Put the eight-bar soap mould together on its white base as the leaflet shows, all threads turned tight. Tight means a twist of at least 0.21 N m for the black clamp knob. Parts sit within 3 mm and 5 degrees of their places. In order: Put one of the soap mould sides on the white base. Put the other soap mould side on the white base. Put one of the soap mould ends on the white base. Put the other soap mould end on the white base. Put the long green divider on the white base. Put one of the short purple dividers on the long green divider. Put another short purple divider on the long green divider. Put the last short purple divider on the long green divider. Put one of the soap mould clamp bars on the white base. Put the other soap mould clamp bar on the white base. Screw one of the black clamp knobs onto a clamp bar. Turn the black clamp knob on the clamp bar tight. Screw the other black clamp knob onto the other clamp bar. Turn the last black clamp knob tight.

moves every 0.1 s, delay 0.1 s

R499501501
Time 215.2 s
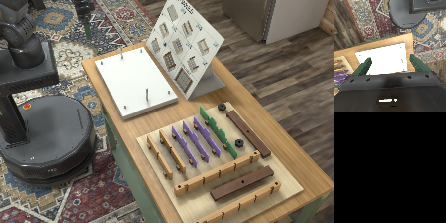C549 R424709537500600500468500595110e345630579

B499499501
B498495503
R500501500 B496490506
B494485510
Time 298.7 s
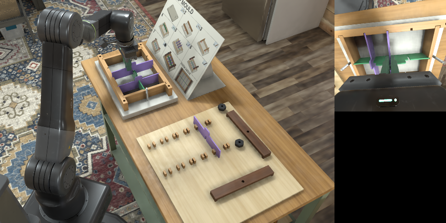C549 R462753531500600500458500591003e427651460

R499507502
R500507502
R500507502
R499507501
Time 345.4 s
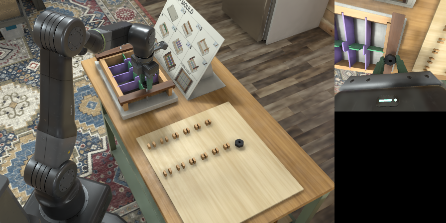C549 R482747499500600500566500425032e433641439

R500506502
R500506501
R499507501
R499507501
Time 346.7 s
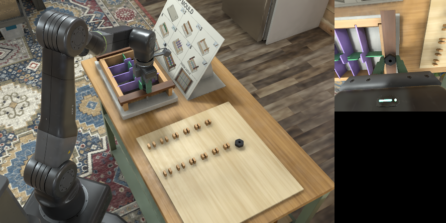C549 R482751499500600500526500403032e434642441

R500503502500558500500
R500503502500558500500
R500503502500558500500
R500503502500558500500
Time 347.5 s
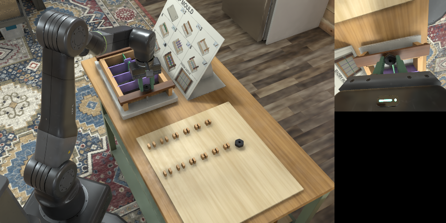C549 R482751499500600500401500489032e434642442

R500503502500558500500
R500503502500558500500
R500503502500558500500
R500503502500558500500
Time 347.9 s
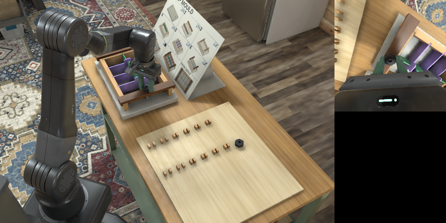C549 R482751499500600500427500568032e434642442

R500503502500558500500
R500503502500558500500
R500503502500558500500
R500503502500558500500
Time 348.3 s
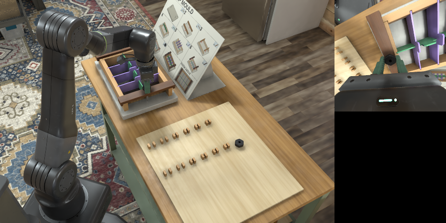C549 R482751499500600500504500600032e434642442

R499503502500558500500
R499503502500558500500
R499503502500558500500
R500503502500558500500
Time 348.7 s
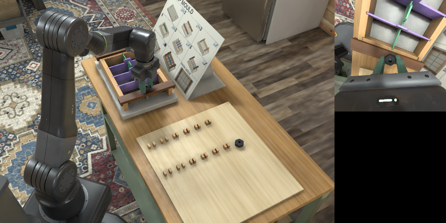C549 R482751499500600500578500562032e434642442

R500503502500558500500
R500503502500555500500
R500503502500535500500
hold
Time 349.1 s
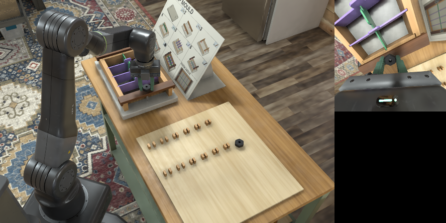C549 R482751499500600500600500494032e434642442

hold
hold
R499501501
hold
hold
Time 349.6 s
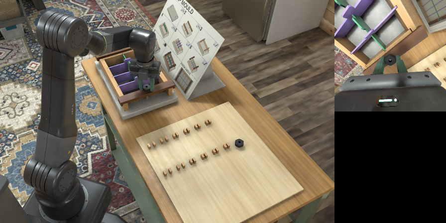C549 R482751499500600500599500483032e434642441

hold
R499502501500500500513
hold
hold
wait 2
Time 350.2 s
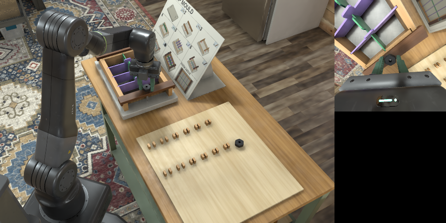C549 R482751499500600500599500483045e434642441

R500501502
R500501502500491500500
R500502501499469500500
R500503501499451500500
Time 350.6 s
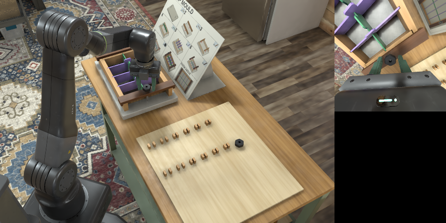C549 R482751499500600500600500504045e434642442

R500503502500444500500
R500502502500442500500
R499502501500442500500
R499502501500442501500
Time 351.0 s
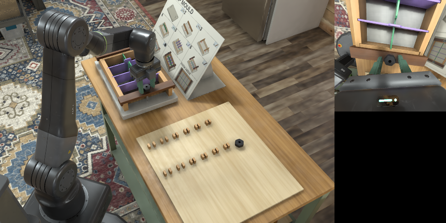C549 R482752499500600500563500578045e434642442

R499501501500442501500
R500501501500442500500
R500501501500442500500
R499502502500442500500
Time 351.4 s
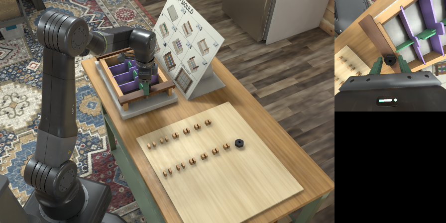C549 R482752499500600500480500598045e434642442

R499502502500442500500
R499502501500442500500
R500501501500442500500
R500501501500442500500
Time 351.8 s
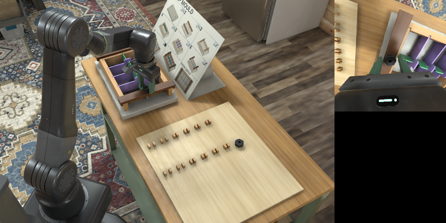C549 R482752499500600500412500548045e434642442

R499501501500442500500
R499502501500442500500
R499502502500442500500
R500502502500442500500
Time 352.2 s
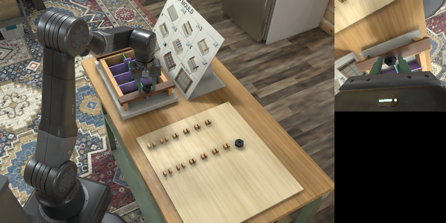C549 R482752499499600500407499463045e434642442

R500501501500442499500
R500501501500442499500
R499501501500442500500
R499502501500443500500
